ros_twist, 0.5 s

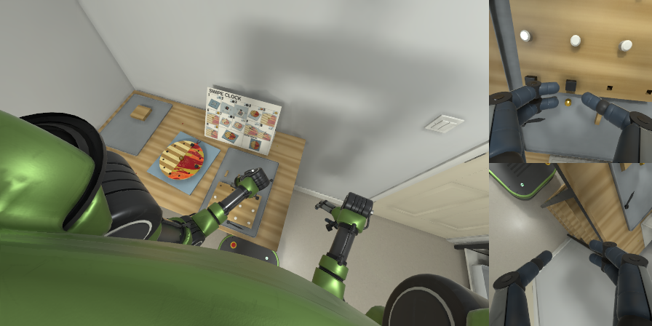R 384 -253 978, 24 35 -91, 52 74 42, 56, tips 0 -37 145, 12 36 147, -12 36 147. L 381 125 900, 0 -5 -100, 1 100 -5, 29, tips 0 23 129, 12 -23 131, -12 -23 131. Base. Camera 91 21 1828, 43 16 -89, 34 -94 0

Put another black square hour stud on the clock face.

right_twist: {linear: {x: 0.000, y: 0.000, z: 0.000}, angular: {x: 0.00, y: 0.00, z: 0.00}}
right_gripper: {position: 0.056}
right_thumb: {thumb_x: 0.000, thumb_y: 0.000, thumb_z: 0.000}
right_index: {index_x: 0.000, index_y: 0.000, index_z: 0.000}
right_middle: {middle_x: 0.000, middle_y: 0.000, middle_z: 0.000}
left_twist: {linear: {x: 0.000, y: -0.001, z: -0.044}, angular: {x: 0.00, y: 0.00, z: 0.00}}
left_gripper: {position: 0.030}
left_thumb: {thumb_x: 0.000, thumb_y: 0.000, thumb_z: 0.000}
left_index: {index_x: 0.000, index_y: 0.000, index_z: 0.000}
left_middle: {middle_x: 0.000, middle_y: 0.000, middle_z: 0.000}
cmd_vel: {linear: {x: 0.000, y: 0.000}, angular: {z: 0.000}}
